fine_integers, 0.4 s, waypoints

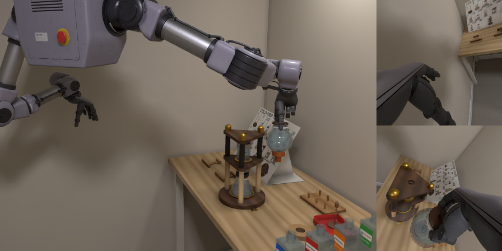R 436 -547 349, -13 -4 -99, 94 31 -13, 47, tips 15 14 124, 23 76 125, 5 76 125, -12 42 56, -28 40 51. L 333 306 291, 0 -1 -100, -100 0 0, 96, tips 15 12 123, 26 -105 124, 5 -106 125, -16 -106 122, -40 -102 103. Base. Camera -827 -835 706, 85 45 -27, 47 -88 -1
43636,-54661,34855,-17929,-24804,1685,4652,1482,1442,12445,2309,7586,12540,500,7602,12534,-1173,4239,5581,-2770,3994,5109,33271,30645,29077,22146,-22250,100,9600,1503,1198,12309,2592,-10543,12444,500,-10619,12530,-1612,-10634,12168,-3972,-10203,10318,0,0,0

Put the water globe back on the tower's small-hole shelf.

49100,-42200,44888,-18050,-24778,2073,3190,1621,3236,12184,2220,6602,12432,500,6697,12312,-1162,4243,5574,-2737,3956,5135,33289,30631,29076,22141,-22247,112,9600,1500,1195,12310,2592,-10540,12445,500,-10616,12531,-1612,-10633,12168,-3972,-10201,10319,1,4,2
